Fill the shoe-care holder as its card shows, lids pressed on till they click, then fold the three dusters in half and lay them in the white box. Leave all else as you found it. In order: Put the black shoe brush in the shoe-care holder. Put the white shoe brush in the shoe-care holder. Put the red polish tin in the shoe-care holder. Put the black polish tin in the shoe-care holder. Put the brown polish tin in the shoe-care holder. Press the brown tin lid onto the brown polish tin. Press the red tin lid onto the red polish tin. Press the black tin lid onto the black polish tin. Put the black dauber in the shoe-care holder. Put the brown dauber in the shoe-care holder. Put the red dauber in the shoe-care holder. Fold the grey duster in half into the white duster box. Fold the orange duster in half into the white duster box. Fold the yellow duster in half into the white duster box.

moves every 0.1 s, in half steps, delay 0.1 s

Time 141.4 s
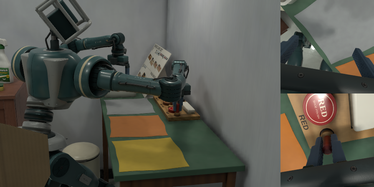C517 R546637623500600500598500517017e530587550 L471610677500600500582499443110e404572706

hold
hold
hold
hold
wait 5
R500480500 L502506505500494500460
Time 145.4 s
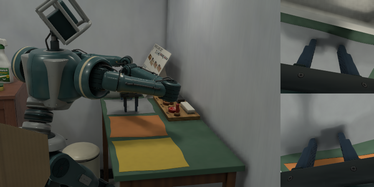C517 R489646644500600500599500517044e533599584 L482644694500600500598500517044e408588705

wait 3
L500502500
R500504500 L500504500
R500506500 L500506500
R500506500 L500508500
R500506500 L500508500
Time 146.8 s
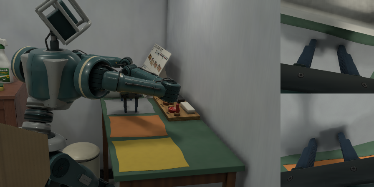C517 R489647644499600500599500517044e533599583 L482645694500600500598500517044e408589705

hold
L500506500
hold
R500504500501500498495 L500506500500500500495
hold
R500506500 L500508500
hold
R504506501500500500496 L500508500499500502495
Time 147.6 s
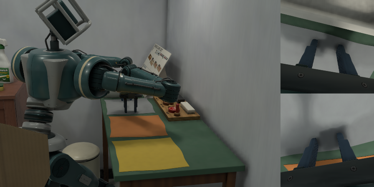C517 R488647644500600500598500517039e533599584 L482645694501600500598499517039e408589705

hold
R504506500
hold
R504506500499500497495 L500506500500500500496
hold
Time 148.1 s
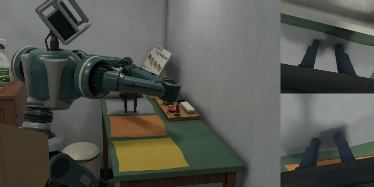C517 R488647644499600500598501517031e533599584 L483645694500600501598500518031e408589705

hold
L500508500
R504504501501500498496 L500508500497500501496
hold
R504506501
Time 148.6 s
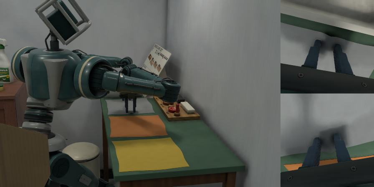C517 R488647644500600500598500517027e533599584 L483645694500600500598500518028e408589705

L498508499500500500500
R504506500500500500495 L498508499500500500495
hold
hold
hold
R503506499499500497496 L500508500499500502495
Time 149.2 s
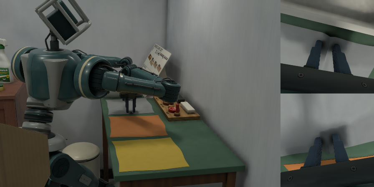C517 R488647644499600500598501518023e533599583 L482645694501600500598499518023e408589705

hold
R502506501
R502506501500500500500 L499506502
R502506501500500500495 L499506502500500500496
L500508500
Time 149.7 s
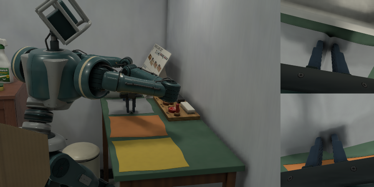C517 R488647644500600500598500518019e533599584 L482645694500600500598500518019e408589705

hold
hold
R503506499500500500496 L499508502499500502495
hold
hold
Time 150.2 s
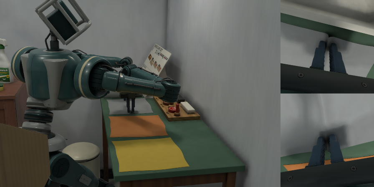C517 R489647644500600500598500518012e533599584 L483645694500600500598500518011e408589705

L499508502500500500500
R503506499498500499497 L499508502500500500497
R503506499498500499505
L497508501499500502503
R502500501500500500500 L502502501500500500500
hold
